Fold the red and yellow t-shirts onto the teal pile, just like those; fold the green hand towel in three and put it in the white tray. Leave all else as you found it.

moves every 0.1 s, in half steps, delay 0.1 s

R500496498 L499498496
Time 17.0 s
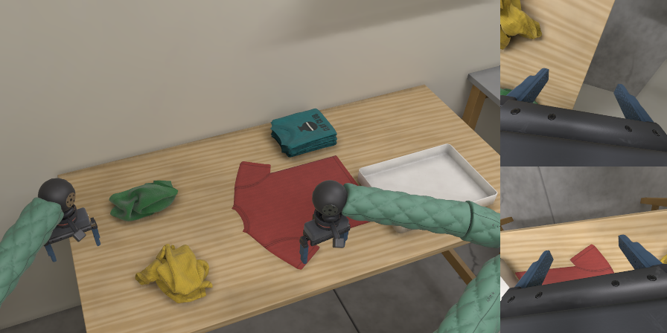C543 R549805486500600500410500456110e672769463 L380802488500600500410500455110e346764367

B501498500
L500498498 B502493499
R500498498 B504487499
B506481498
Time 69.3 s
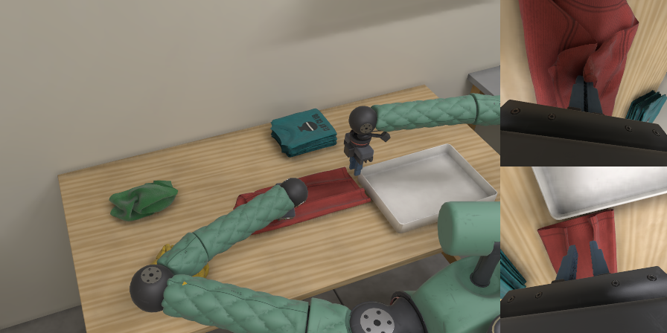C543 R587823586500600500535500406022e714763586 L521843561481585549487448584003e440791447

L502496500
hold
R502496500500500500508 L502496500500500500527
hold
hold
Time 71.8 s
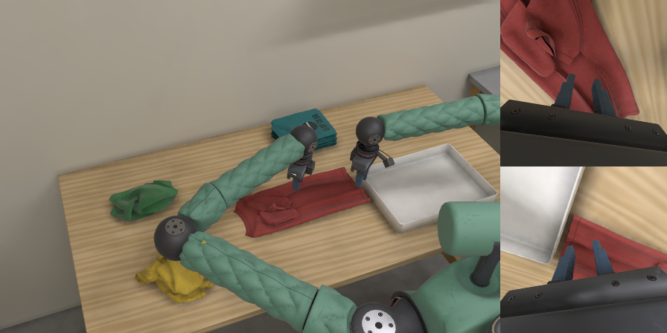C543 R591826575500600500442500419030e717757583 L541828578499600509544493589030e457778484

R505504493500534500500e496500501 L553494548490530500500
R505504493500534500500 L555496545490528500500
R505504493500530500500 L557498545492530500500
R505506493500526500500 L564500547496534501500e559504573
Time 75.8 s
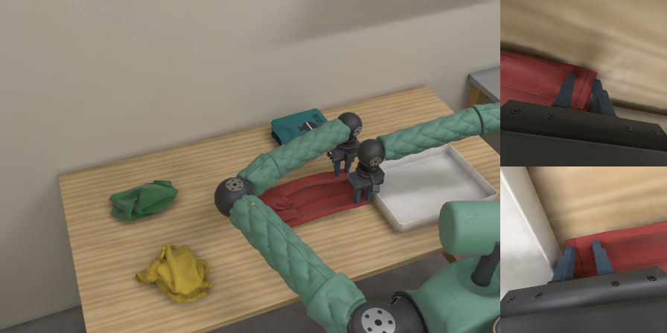C543 R594846573499600500406499465030e717763585 L581846608499600500593501535030e489787522

R495502495500500500490 L495502495500500500490
R495504495500500500490 L493502495500500500490
R493502495500500500490 L493502495500500500490
R493502495500500500490 L493502495500500500492
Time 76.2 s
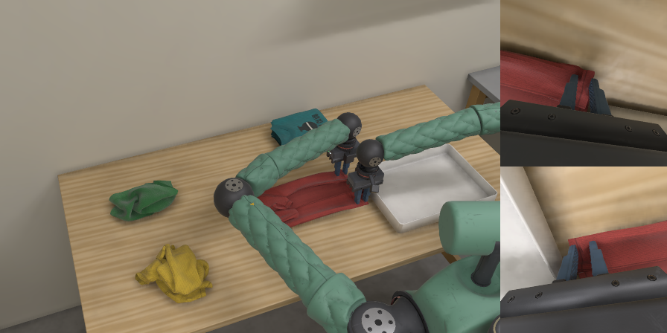C543 R593846573499600500406499465012e716763585 L580846607499600500593501536011e488787521

R495504495500498500494 L495504495500500500495
R495502495500498500495 L495502495
R493502495 L495502495
R493502495 L493504495
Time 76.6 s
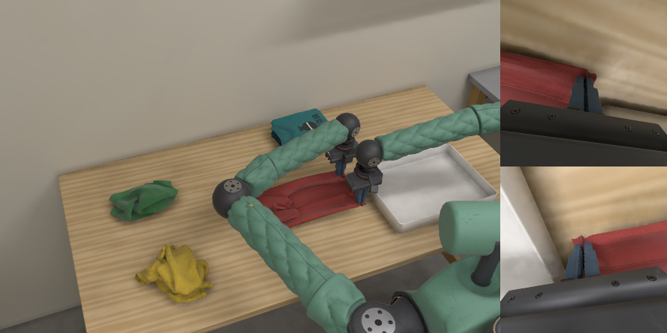C543 R592846573499600500407499464005e715763585 L579846607499600500593501536003e488788520

R495502495
R497504495500500500490
R497502497
hold
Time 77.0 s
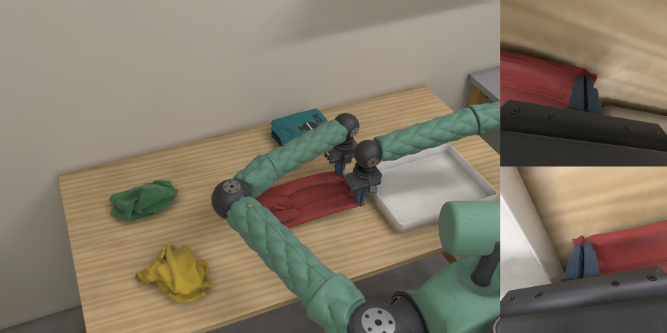C543 R592846572499600500407499464005e714763586 L579846607499600500593501536003e487788520

hold
L497502497
R495490495500500498500 L495490495502500498500
R488470492499500494500 L488470492503502495500
R483452489500500492500 L482450492503502493500
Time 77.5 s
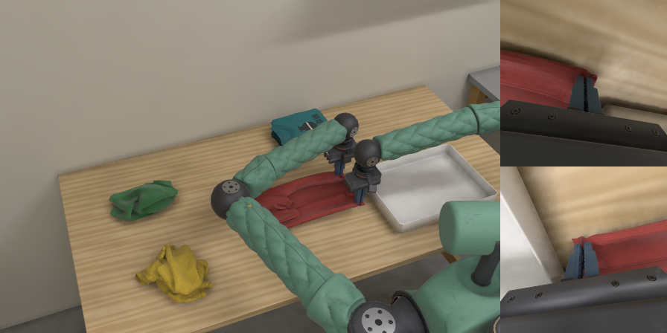C543 R591844572501600500407501464005e712762586 L578844606501600501594499535003e485787519

R481440488503500493500 L479440490503500493500
R479442488503500493500e465468498 L481442488503500493500e484486485
R477444489503500493500e458466497 L479444488503500493500
R475448487503500493500 L475446487503500493500
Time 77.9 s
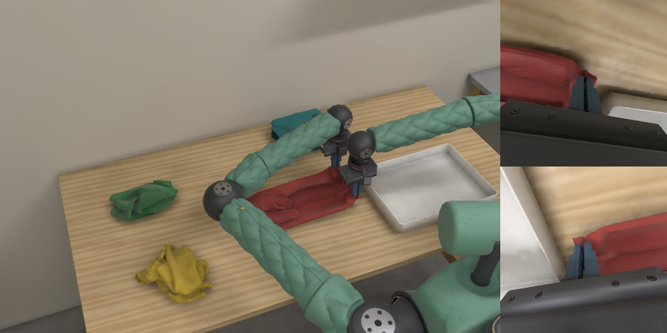C543 R586831570507600502407507465005e706753584 L573831604507600503593493535003e481783514

R473450488503500493500 L473450488503500493500
R477460489503500495500 L477460491
R489480494502500498500 L490480494
hold
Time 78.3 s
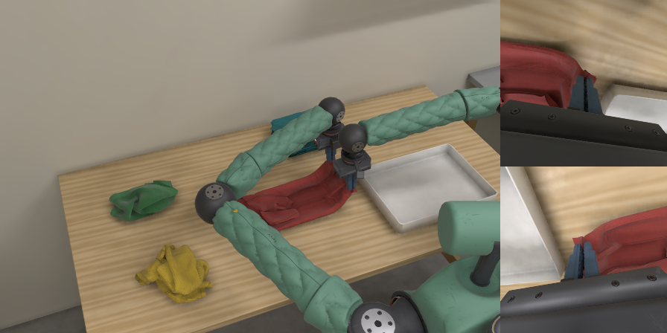C543 R582824568510599503407510465005e700748584 L569824603509600504593490535003e477781510

R504498499
hold
hold
hold
L502496498
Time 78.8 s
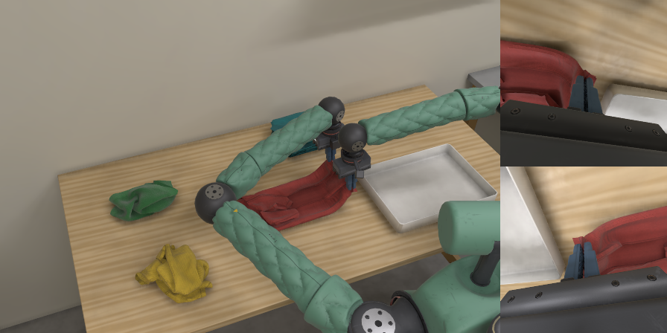C543 R582825568510599503407510465005e700748584 L569824603509600504593490535003e477781510

R502498498
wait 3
R484470491503500497500 L484472491501500496500
R468446485505500493500 L468446486502500491500
R454440477504500491500e434464490 L455438479504498491500e468492468
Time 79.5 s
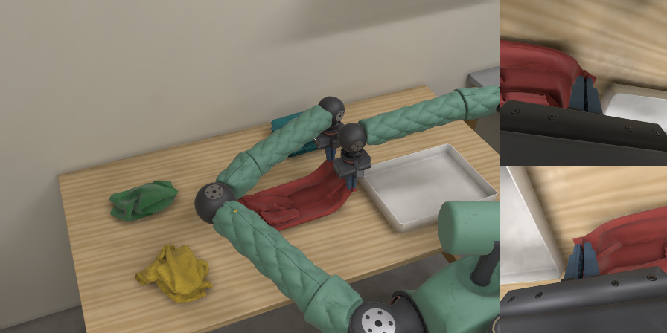C543 R580821568511599504407511465005e695745583 L567821602511599504593488535003e474780507

R450446476504500491500 L450446478504500491500e467492462
R450452476504500491500 L450454478504500491500
R448458477504500491500 L446456479502500491500
R446464477503500493500 L446464477502500491500
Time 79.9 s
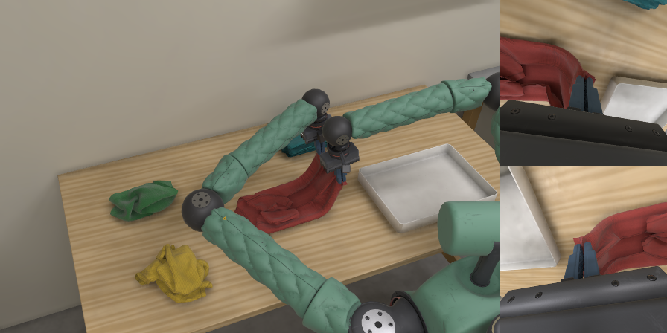C543 R569810563518598507408519466004e681737580 L556810598518598507592481535003e466778498

R446470477503500493500 L446470477503500493500
R445476475505500493500e421488485 L445476475503500493500e468510456
R445480473505500493500e418488483 L445480475502500491500e470512455
R445486473502500491500e417496483 L443484474504500491500e469518453
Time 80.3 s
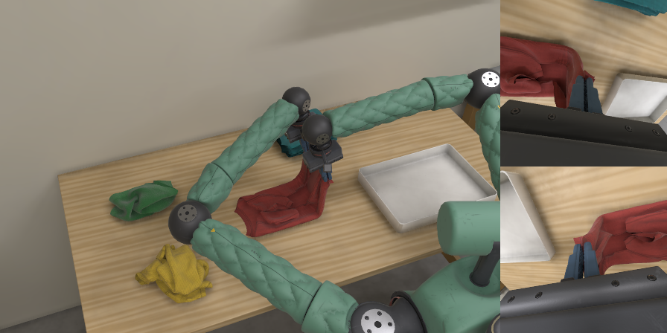C543 R557805558523597509409525466004e665732576 L544805593523597509591475534003e458779487

R443494474502500491500e417502483 L443492474505500493500e469522453
R443502474505498493500 L441502476503500493500e471524453
R445506475505498493500 L444506477502500491500
R445512475503500493500 L445512475502500491500
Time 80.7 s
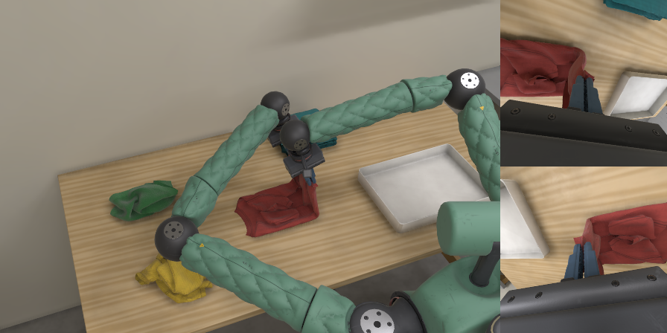C543 R544804553529595511411532466004e649731571 L531805588529595511589469534003e451783476

R445518475503500493500 L447518475503500493500
R448524477505500493500 L448524477503500493500
R450528478504500491500e417524475 L450528478503500493500e480528455
R452536476502500491500e419528475 L450534478504500491500e481528453
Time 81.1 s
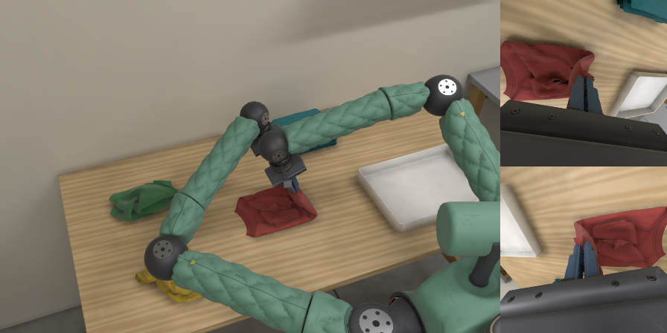C543 R532809548535593513413537467004e633734567 L519809583535593513587463533003e446788464

R454540477503500493500 L453540480504500491500
R457544481505500493500 L457544481503500493500
R459548482505500493500 L462548484503500493500
R463554481505500493500 L464552483504500491500
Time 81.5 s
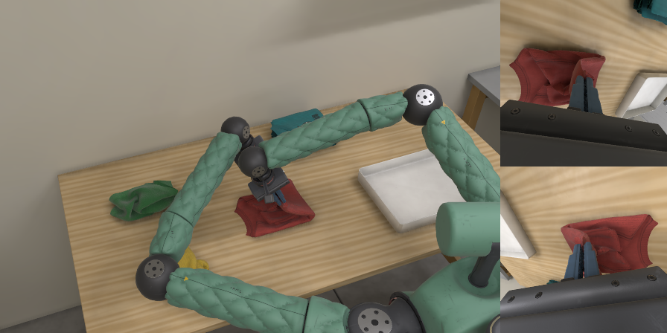C543 R520820543542590516416544469004e618740562 L507820579541590515584456532003e442795454

R468554485503500493500e436546477 L468556485504500491500
R472558486503500493500e436548477 L470560486503500493500e493530469
R475562487505498493500e438552477 L475560487503500493500e494528475
R479564490505498493500e442554478 L479562490503500493500e497532476
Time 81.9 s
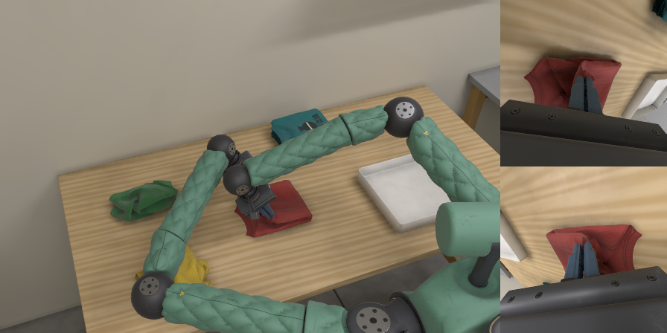C543 R514831541546587517418549470004e607748557 L501831576546587517581451531003e440800446

R483560489503500493500e446554479 L484560491503500493500e498534480
R490536494501500496500 L490536494503500495500
hold
L504496499
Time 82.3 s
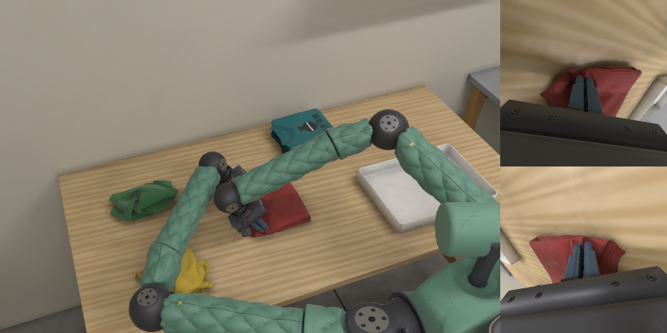C543 R511842539550585519421553470004e601753555 L498842575550584519579446530003e440804442

hold
R502498500
hold
R502500500
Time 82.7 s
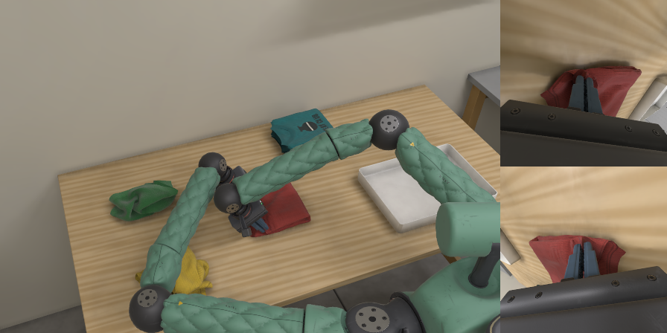C543 R511842539550585519421553470004e601753555 L498842575550585519579447530003e440804442

L502496502
R504498501
hold
hold
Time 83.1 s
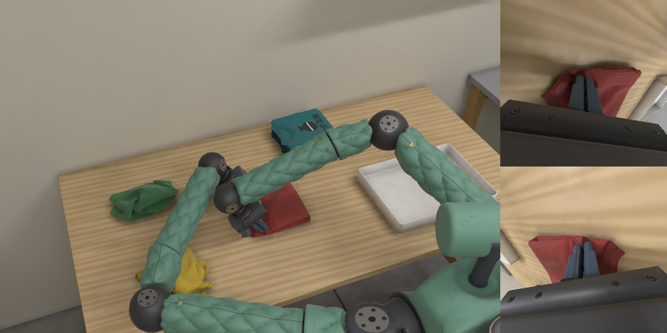C543 R511842540550585519421553470004e601753555 L498842575550585519579447530003e440804443

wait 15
R502498500500500500540 L504498499500500500540
L504498499500500500540
L502496500500500500540
L502496500500500500523
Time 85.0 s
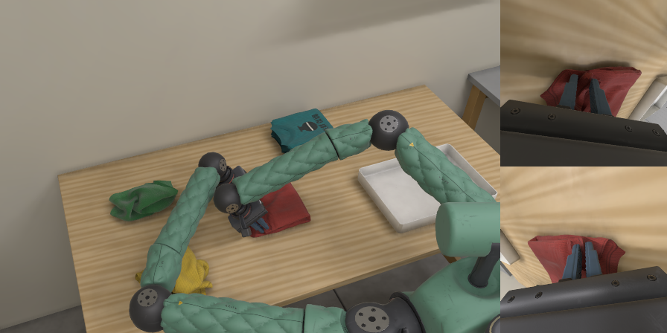C543 R511842540550585519421553470029e601753555 L498842575550585519579447530042e440804443

hold
hold
hold
R499490496499500504500 L497490497499500504500
R492478492496500509500 L492478493496498509500
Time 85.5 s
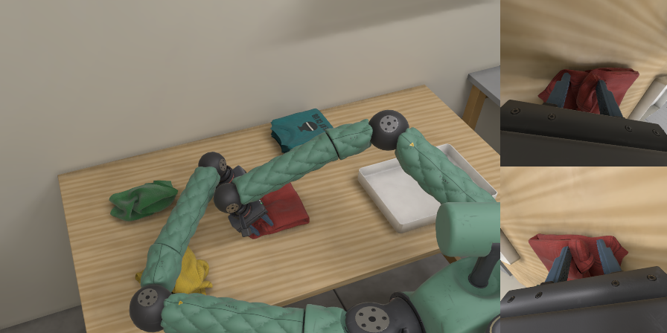C543 R511842540550585519421553470044e602753555 L498842575550585519579447530044e440804443

R490460492493500516500 L490458492494498518500
R490444494491500524500 L492440493491500524500
R505442503490502529500 L504440499490500529500
R521454510488502529500e562490542 L522454507488500529500e514464556
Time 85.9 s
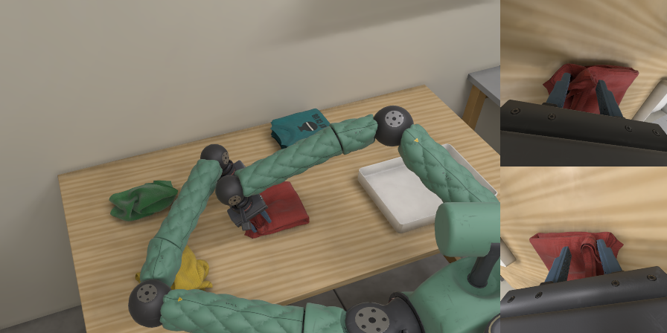C543 R509832539535593513413537468044e610749560 L496832574535593514586462533044e440798447

R539470518490500527500 L542472515488500527500e517466570
R552480523491500524500 L554480521491502524500
R561486526491500523500 L562486523491502524500
R565490527491500523500 L567488524491500523500
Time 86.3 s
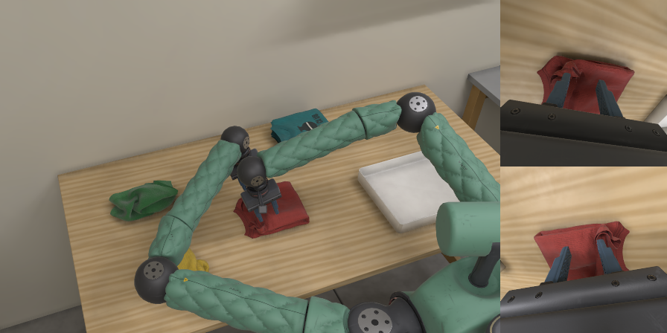C543 R519828544517598506408518465044e630747571 L506827578517598506592482535044e445791462

R565494527492500520500e594518547 L566496522492500520500
R563500527492500520500e591522541 L564500523492500520500
R561506526492500518500 L564506523492500520500
R563514527492500518500 L565512525494500520500e541490577
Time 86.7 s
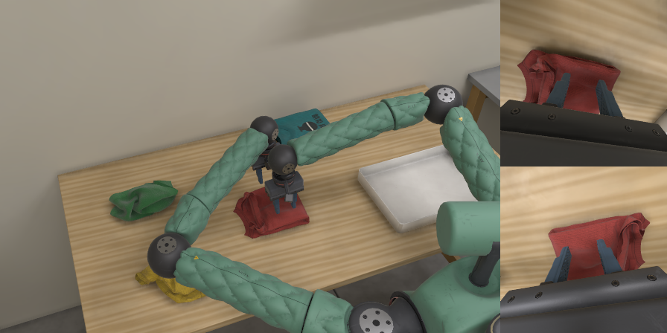C543 R531828549503600502407504465044e652749580 L518828583504600501593496535044e452787478

R561524528492500520500 L560522524494500520500e543494575
R556532523493500522500 L555532519493500522500e544500572
R540542514494500518500 L539542512492500518500e537506557
R522550507494500511500 L522548505494500511500
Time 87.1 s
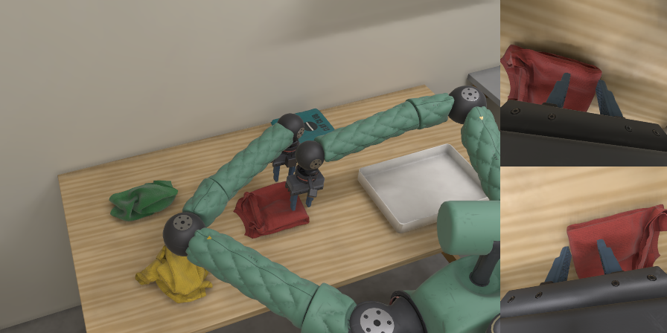C543 R543834554488599496407488465044e671758587 L530834588488599496593512535044e460785491

R506544501497500507500 L506544501497500507500
R502534498 L502534500
R502518498 L504518499
hold
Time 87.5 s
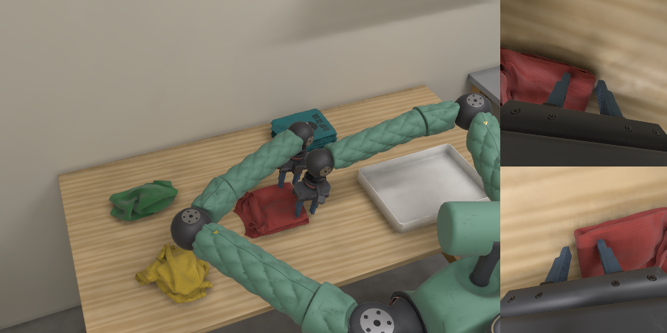C543 R544843555484599494408483465044e673764588 L531843588484599493592517535044e462788493

L504498499
hold
hold
hold
hold
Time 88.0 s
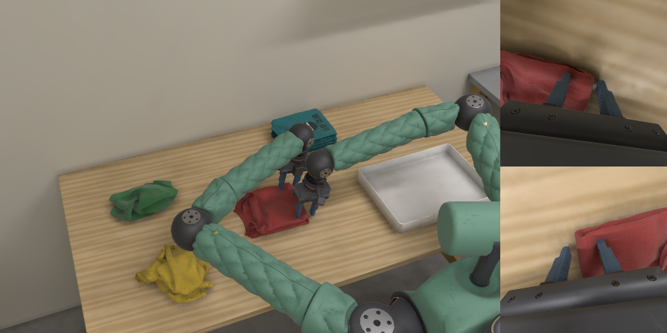C543 R544843555484599494408483465044e673764588 L532843588484599494592517535044e462788493

hold
R503496497
hold
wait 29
R498500498498500502500 L502500498500500502500
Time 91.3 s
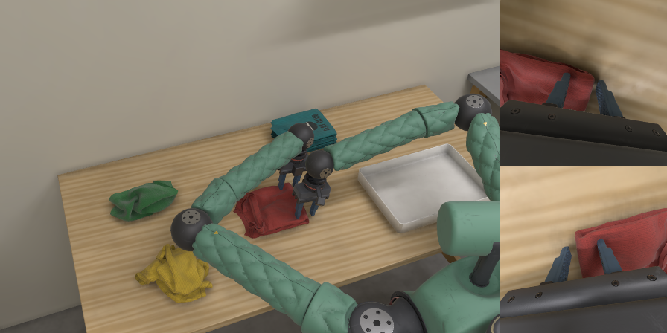C543 R544843555484599494408483465044e673764588 L532843588484599494592517535044e462788493

R495504497e490512502 L502504498
R497506497 L500504498
R497504495 L500502498
hold
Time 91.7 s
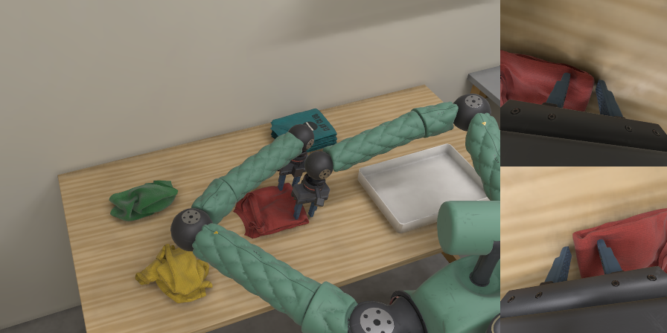C543 R543845554483598494408482465044e672764588 L531845588484598494592518535044e461789493

hold
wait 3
L503496497
hold
hold
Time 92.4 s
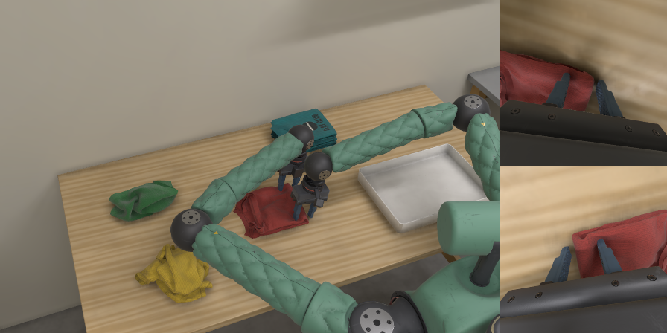C543 R543845554483598494408482465044e672764588 L531845588484598494592518535044e461789493

hold
L502498500
R502500500 L502500498
R502502500 L502502498
R502504498
hold
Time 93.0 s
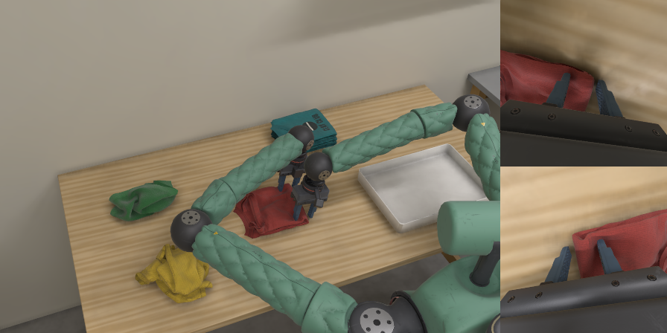C543 R543845554483598494408482465044e671765588 L531845588484598494592518535044e461789493

R502502498 L502500500
hold
L502502498
hold
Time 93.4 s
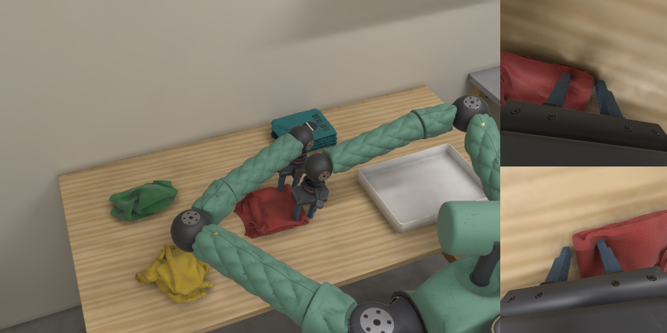C543 R543846554483598494408482465044e671765588 L531845588484598494592518535044e461789493

hold
hold
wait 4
R502500498500500500460 L502500498500500500460
R500500498500500500460 L500500498500500500460
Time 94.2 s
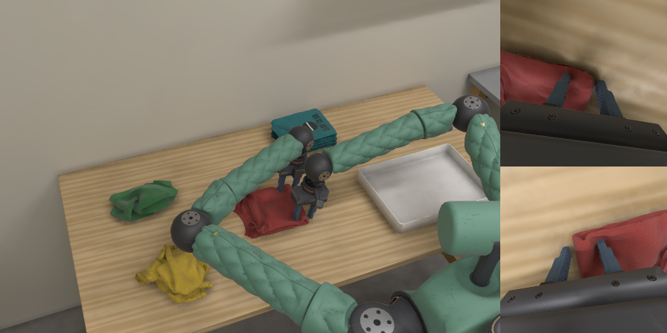C543 R543846554483598494408482465044e671765588 L531846588484598494592517535039e461789493

R500500498500500500460 L500500498500500500461
R497500497500500500460 L500500498
R498502498500500498490 L499506496
R498504498500500498495 L497506497
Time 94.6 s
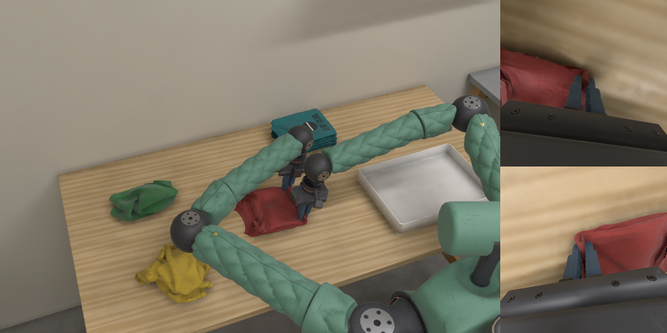C543 R542845554483598494408482465007e670765588 L531845588484598494592518535008e461789492

L497504497
R500502498500500500494 L497502497
R499502496
R497502497 L497504497
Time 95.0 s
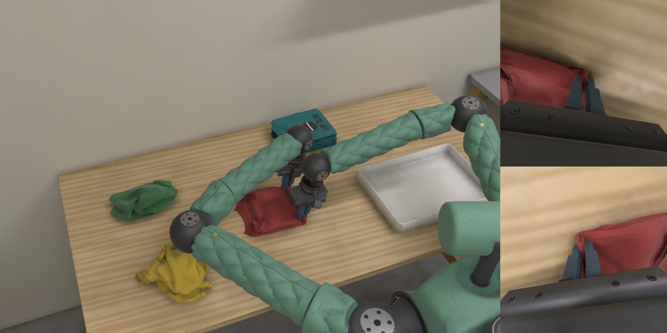C543 R541845553483598493408482465008e670765588 L530844587484599494592517535008e461789492

L497502497
R498502498 L497502497
R498502498 L497502497
L497502497
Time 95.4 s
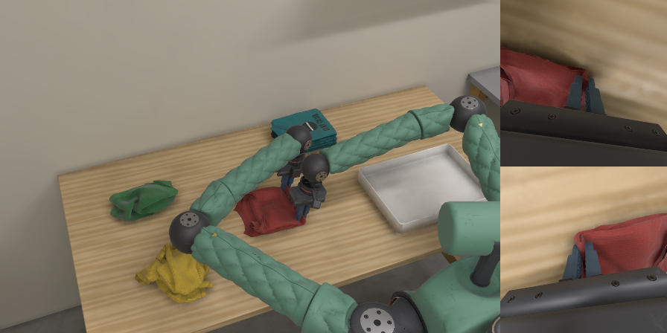C543 R540845553484598493408482465008e669765588 L530844587484599494592517535008e460789491

hold
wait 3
R502498498 L500500498
R502488498e497500503 L500490498e506494507
R502474498e497484503 L500474498e506480507
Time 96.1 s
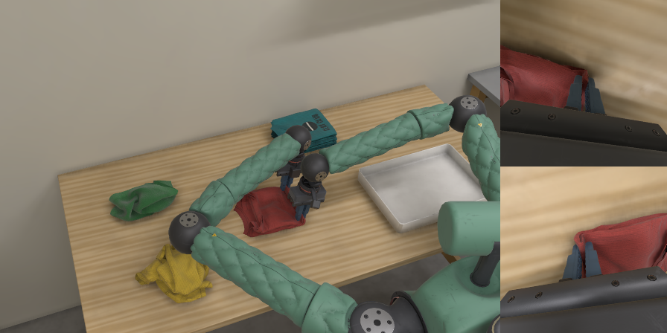C543 R540845553484598493408482465008e669764588 L529844587484599494592517535008e460788491

R502456500e497468503 L502456498e506466507
R503446497e498464500 L503446497e504458509
R504444499e498466500 L503444497e506460509
R504454499e497474503 L503454497e506470509
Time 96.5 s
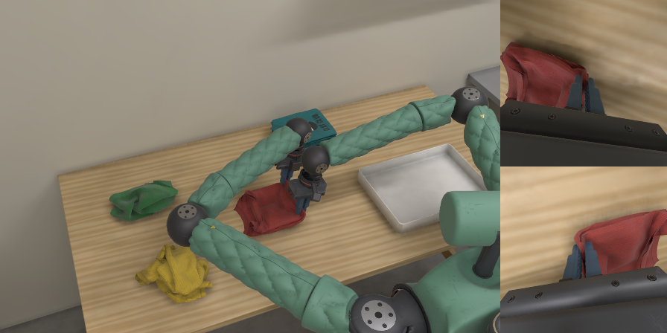C543 R540835553484598493408482465008e669755588 L529834587484599494592517535007e460779491

R500456500e497472503 L502456500e506468509
R500456500e494470501 L500456500e506466509
R502462500e497474503 L502460500e506470509
R504458499e497472503 L502456500e506466509
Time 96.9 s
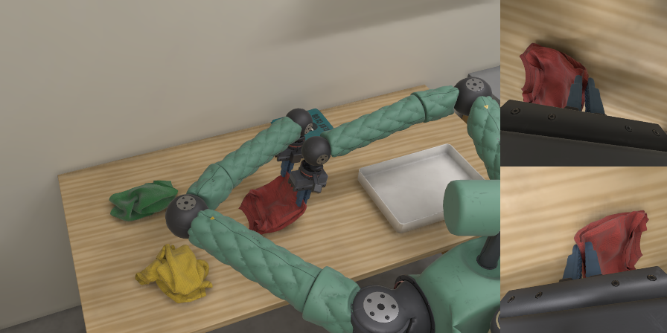C543 R540825553484598493408482465008e669747588 L529824587484599494592517535007e460771491

R503454497e497468503 L504454499e506462509
R503452497e496466501 L503452497e506462509
R502458498e494472501 L502458498e506468509
R502462500e495476503 L502462498e506472509
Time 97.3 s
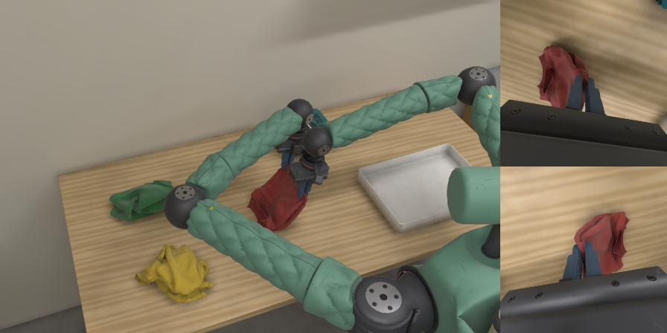C543 R540817553484598493408482465008e669737588 L529816587484598494592517535007e460761491

R502468500e495476503 L502468500e506472509
R502482500 Le506482509
Re495506503 Le506502509
L502496500
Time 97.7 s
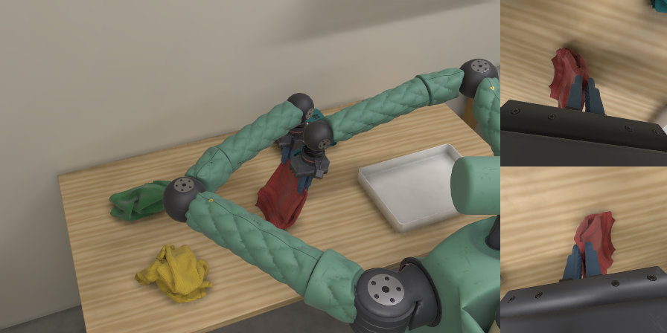C543 R540813553484598493408482465008e669733588 L529813587484598494592517535007e460757491

hold
hold
hold
hold
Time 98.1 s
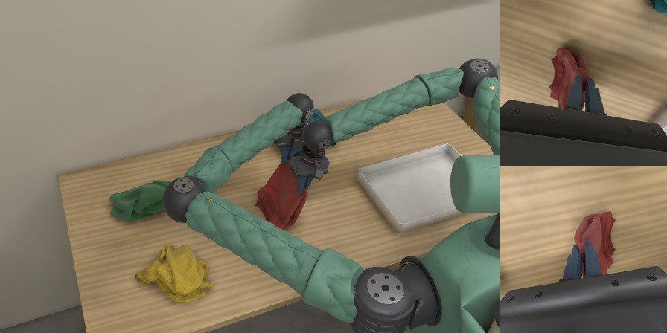C543 R540814553484598493408482465008e669733588 L529812587484599494592517535007e460757491

hold
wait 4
R503476497502502500500 L500482498500502500500
R502456498503502495500 L495464497502504498500
R499438496505498493500 L491444496503500493500
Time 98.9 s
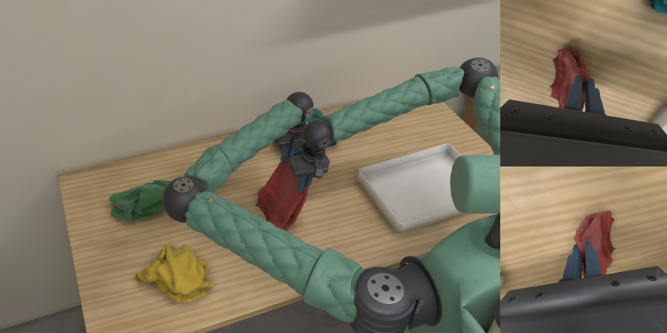C543 R540810553485599495407484466008e668730588 L528809587485599494593516534007e459756490

R497432495505492493500 L487434495504494491500
R499430496504488491500e481470488 L484428493504488491500
R500430500504486491500e481468488 L482428494503484493500e495480485
R500442502503484493500e484480491 L482442494503484493500
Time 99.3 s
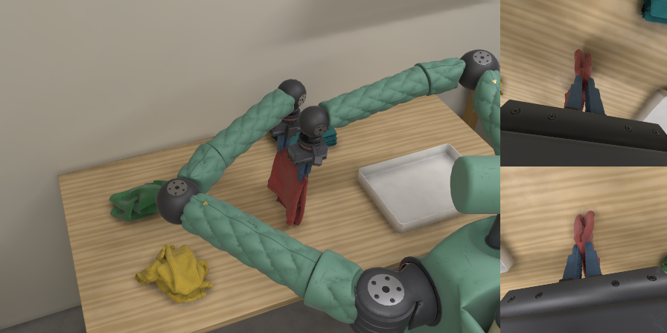C543 R539796553492600497409491459008e665721585 L524796586491600496591509541007e457752485

R501452504503482493500 L480454494503482495500
R499466504503480495500 L476466493503478495500
R497468507503476497500 L472468492503476497500
R500472508503472497500 L471472490503474497500
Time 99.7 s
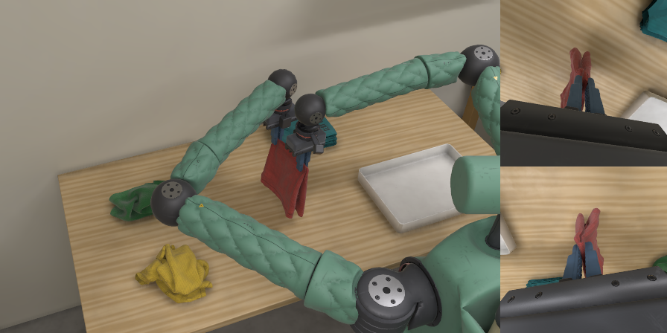C543 R539788554496600498416495445008e664718583 L519788585496600498584505555007e454749480

R500474510503472497500 L473474490503472497500
R501476512505470497500 L471474488503468497500
R501478514505468497500 L473478488504468499500
R499480515504468499500e490506500 L472480486504468499500e489496480
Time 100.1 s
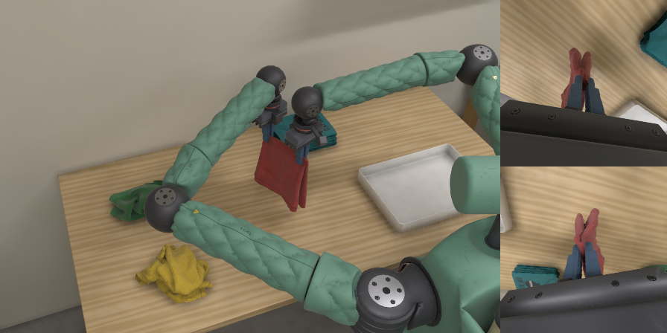C543 R538783557498600500431499428007e662718583 L512783582498600500569502572007e451748475

R498482517504468499500 L472480486504468499500
R498482519504466499500 L474480485504466499500
R498486519504466499500 L474486485504466499500
R496486519504468499500 L476486485504468501500
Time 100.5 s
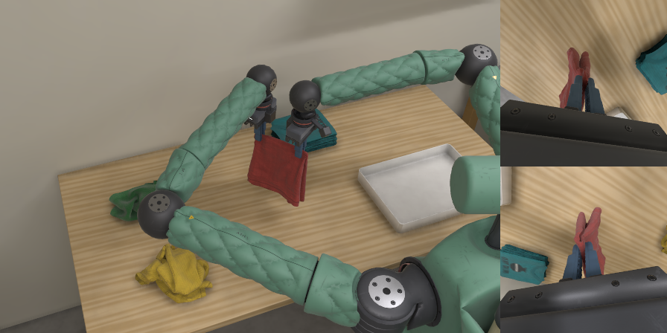C543 R537780562499600503453502412007e662718583 L505780579499600503547498588007e448747469

R496486517504470499500 L478486484502470502500
R496486517504472499500 L480486482502470500500
R494486518502470502500e488510501 L482486483504470499500
R492486518502470502500 L484486483504472501500
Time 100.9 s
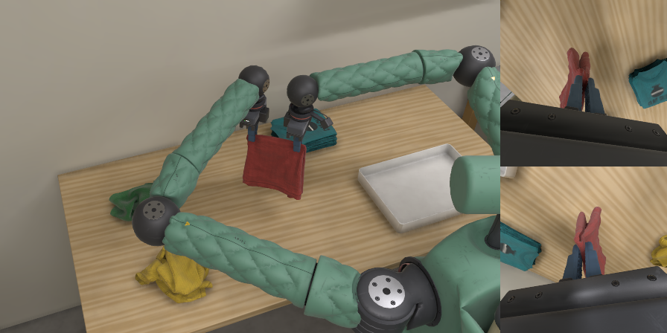C543 R535778565498600504471504404007e661718583 L501778576498600504529496596007e446747463

R492488520504472499500 L484486483502470502500e495496485
R492488520504470499500 L484486483504470499500
R492488518502470500500 L486486485504470499500
R490488519504470499500 L486488483504470499500
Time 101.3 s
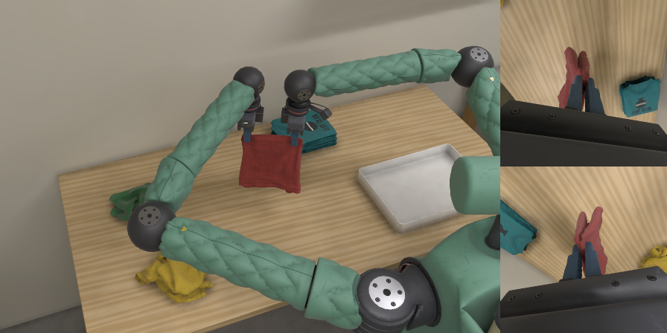C543 R532776571498600506495506400007e660720583 L496776573497600507505494600007e444746458

R488490519504470499500 L490490484504472499500
R486490519504470499500 L490490484504470499500
R488490519504470499500e477512499 L490490484506470501500
R488490519504470499500e475510497 L490490484506470501500
